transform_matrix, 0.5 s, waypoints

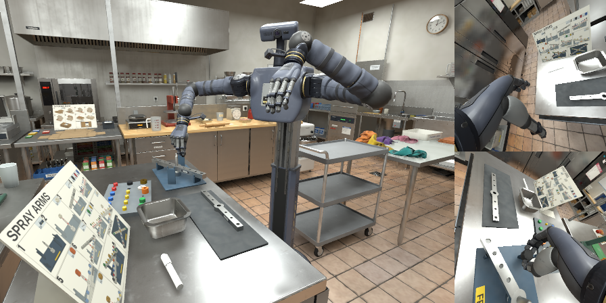R 448 -318 1069, 0 0 -100, 89 45 0, 20, tips 15 28 124, 23 64 126, 6 62 125, -10 43 56, -22 42 51. L 563 237 1327, 0 0 -100, -100 0 0, 96, tips 15 12 123, 21 -106 124, 4 -106 125, -13 -107 122, -28 -104 102. Base. Camera 1281 565 1392, -78 -57 -26, -59 81 1
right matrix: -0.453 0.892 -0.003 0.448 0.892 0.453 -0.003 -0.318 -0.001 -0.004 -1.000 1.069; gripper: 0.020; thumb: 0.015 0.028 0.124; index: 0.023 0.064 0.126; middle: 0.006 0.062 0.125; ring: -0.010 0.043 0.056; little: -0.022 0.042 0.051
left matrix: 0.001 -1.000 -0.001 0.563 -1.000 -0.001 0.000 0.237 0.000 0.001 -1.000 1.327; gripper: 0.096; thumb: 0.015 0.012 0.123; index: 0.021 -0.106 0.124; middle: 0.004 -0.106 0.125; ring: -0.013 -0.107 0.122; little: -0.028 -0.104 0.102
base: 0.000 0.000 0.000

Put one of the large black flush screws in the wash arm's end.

right matrix: -0.708 0.707 0.000 0.420 0.707 0.708 0.000 -0.235 0.000 0.000 -1.000 1.023; gripper: 0.005; thumb: 0.017 0.047 0.119; index: 0.022 0.053 0.122; middle: 0.006 0.056 0.123; ring: -0.011 0.042 0.056; little: -0.021 0.041 0.052
left matrix: 0.000 -1.000 -0.001 0.563 -1.000 0.000 0.000 0.237 0.000 0.001 -1.000 1.327
